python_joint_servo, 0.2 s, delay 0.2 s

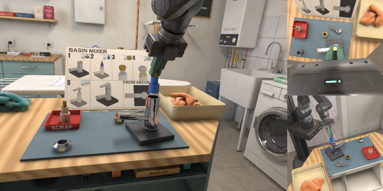R joints 13 19 102 -16 31 -151, 517 -201 227, 43 -25 -87, -50 -87 0, 11. Torso joints 469. Camera 199 318 330, 54 -79 -29, -81 -58 6
arm.servo_j([0.223, 0.325, 1.782, -0.282, 0.547, -2.641])
arm.gripper.move(0.011)
torso.move(0.469)

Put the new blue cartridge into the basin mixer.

arm.servo_j([0.226, 0.365, 1.824, -0.325, 0.468, -2.594])
arm.gripper.move(0.000)
